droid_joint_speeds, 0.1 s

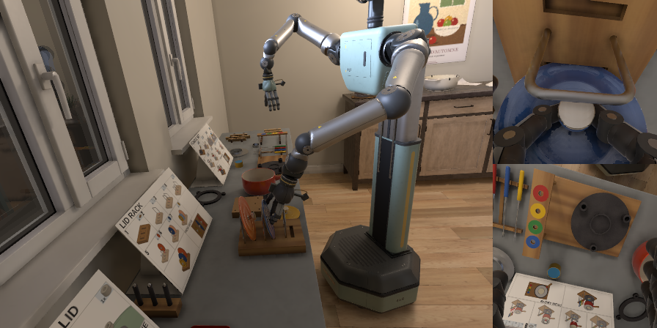R joints -30 127 21 121 -61 20 53, 440 -370 377, 0 0 -100, 0 100 0, 126, tips 0 -75 145, 23 74 147, 0 74 147, -23 74 147. L joints 60 43 -82 65 -43 -15 -3, 685 324 102, 40 -10 -91, 26 97 1, 12, tips 0 19 144, 23 -78 145, 0 -11 146, -23 -82 143. Torso joints 852. Base. Camera 936 1177 686, -19 -91 -37, -96 24 -11

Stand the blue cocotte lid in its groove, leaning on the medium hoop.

[-0.01, 0.01, 0.00, -0.01, 0.00, 0.00, 0.00, 0.00, 0.000, 0.000, 0.000, 0.000, 0.000, 0.000, 0.000, 0.000, 0.000, 0.000, 0.000, 0.000, -0.01, -0.07, -0.01, -0.13, 0.04, 0.04, -0.05, 1.00, 0.000, 0.081, 0.042, 0.000, 0.000, 0.000, 0.000, -0.134, 0.099, 0.000, -0.015, -0.007, -0.001, 0.000, 0.000, 0.00]
